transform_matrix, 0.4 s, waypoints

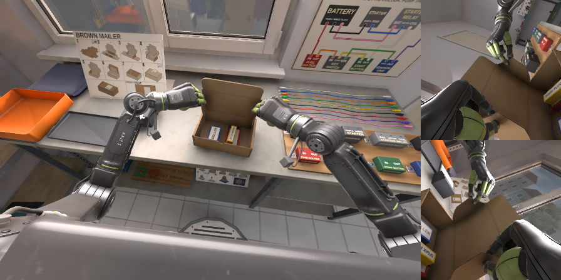R 501 -119 178, 70 22 -68, 26 81 53, 0, tips 15 39 123, 17 54 124, 7 45 63, -10 43 56, -22 42 51. L 532 83 176, 61 -44 -66, 2 84 -55, 0, tips 15 -38 124, 16 -54 124, 7 -45 63, -10 -43 57, -22 -42 51. Base. Head 6 56. Camera 93 7 592, 56 6 -83, 10 -100 0
right matrix: -0.662 0.257 0.704 0.501 0.547 0.808 0.219 -0.119 -0.512 0.529 -0.676 0.178; gripper: 0.000; thumb: 0.015 0.039 0.123; index: 0.017 0.054 0.124; middle: 0.007 0.045 0.063; ring: -0.010 0.043 0.056; little: -0.022 0.042 0.051
left matrix: -0.791 0.018 0.612 0.532 -0.323 0.837 -0.442 0.083 -0.520 -0.547 -0.656 0.176; gripper: 0.000; thumb: 0.015 -0.038 0.124; index: 0.016 -0.054 0.124; middle: 0.007 -0.045 0.063; ring: -0.010 -0.043 0.057; little: -0.022 -0.042 0.051
base: 0.000 0.000 0.000
head: 0.099 0.974

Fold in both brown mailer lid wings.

right matrix: -0.567 0.169 0.806 0.485 0.532 0.822 0.202 -0.116 -0.629 0.543 -0.556 0.164; thumb: 0.016 0.052 0.118; index: 0.019 0.042 0.119; middle: 0.007 0.046 0.062
left matrix: -0.701 0.106 0.705 0.517 -0.336 0.823 -0.458 0.086 -0.629 -0.558 -0.541 0.162; thumb: 0.014 -0.048 0.121; index: 0.017 -0.046 0.121; ring: -0.010 -0.043 0.056; little: -0.021 -0.041 0.052
head: 0.101 0.974
